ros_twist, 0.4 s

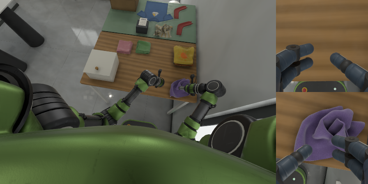R 450 -282 158, 49 1 -87, 24 -96 13, 28, tips 0 -23 146, 12 22 147, -12 22 147. L 477 -72 115, 44 2 -90, -14 -99 -9, 24, tips 0 21 145, 12 -20 146, -12 -20 146. Base. Camera 87 7 871, 35 5 -93, 15 -99 0

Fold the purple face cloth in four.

right_twist: {linear: {x: -0.014, y: -0.016, z: -0.033}, angular: {x: -0.27, y: -0.24, z: 0.44}}
right_gripper: {position: 0.029}
right_thumb: {thumb_x: 0.000, thumb_y: 0.000, thumb_z: 0.000}
right_index: {index_x: 0.000, index_y: 0.000, index_z: 0.000}
right_middle: {middle_x: 0.000, middle_y: 0.000, middle_z: 0.000}
left_twist: {linear: {x: -0.054, y: -0.051, z: -0.009}, angular: {x: -0.02, y: -0.25, z: -0.31}}
left_gripper: {position: 0.028}
left_thumb: {thumb_x: 0.000, thumb_y: 0.000, thumb_z: 0.000}
left_index: {index_x: 0.000, index_y: 0.000, index_z: 0.000}
left_middle: {middle_x: 0.000, middle_y: 0.000, middle_z: 0.000}
cmd_vel: {linear: {x: 0.000, y: 0.000}, angular: {z: 0.000}}
